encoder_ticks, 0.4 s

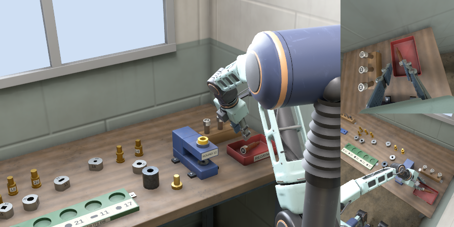R joints 24 33 1 87 -36 43 -86, 574 -360 98, 17 -50 -85, -98 3 -21, 37. Torso joints 269. Base. Camera -434 692 862, 73 -54 -43, -61 -79 -4
2325,2419,2056,3039,1643,2540,1066,37,269,0,0,2048

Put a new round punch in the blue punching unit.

2341,2396,2040,2990,1774,2528,1286,37,269,0,0,2048
